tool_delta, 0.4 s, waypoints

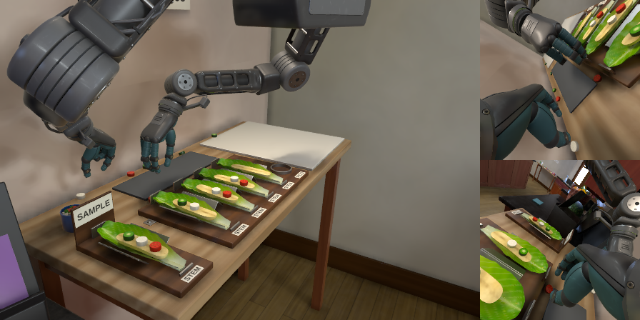R -200 379 914, -2 100 1, -50 -1 -86, 30, tips 15 24 124, 23 69 126, 6 69 125, -10 40 66. L -362 385 890, -32 93 18, -50 0 -86, 21, tips 15 -21 125, 15 -72 126, 7 -44 74, -10 -40 66. Base. Camera 479, 1 37 93, 100 -2 0

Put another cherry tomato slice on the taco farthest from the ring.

R483528501500502500501t500500500i500500499m500500500r500500500 L443513523500484500501t500500500i500500500m500500500r500500500 B500500500
